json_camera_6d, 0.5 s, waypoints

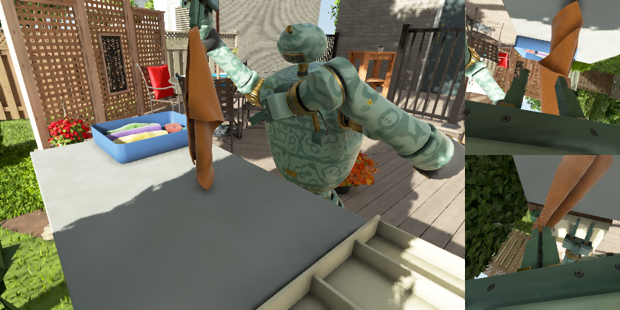R -95 -337 689, -5 96 -27, 62 24 75, 4. L 73 -88 648, -49 17 85, -82 22 -52, 40. Base. Camera 1232, 1 -92 -39
{"right": {"position": [-0.095, -0.337, 0.689], "rotation": [-0.783, 0.134, 0.608, 0.621, 0.240, 0.746], "gripper": 0.004}, "left": {"position": [0.073, -0.088, 0.648], "rotation": [0.276, 0.961, -0.032, -0.824, 0.219, -0.522], "gripper": 0.040}, "base": [0.000, 0.000, 0.000]}

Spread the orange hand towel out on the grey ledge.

{"right": {"position": [-0.089, -0.368, 0.683], "rotation": [-0.769, 0.139, 0.624, 0.636, 0.266, 0.725], "gripper": 0.003}, "left": {"position": [0.062, -0.097, 0.653], "rotation": [0.190, 0.982, 0.020, -0.874, 0.178, -0.452], "gripper": 0.040}, "base": [0.000, 0.000, 0.000]}
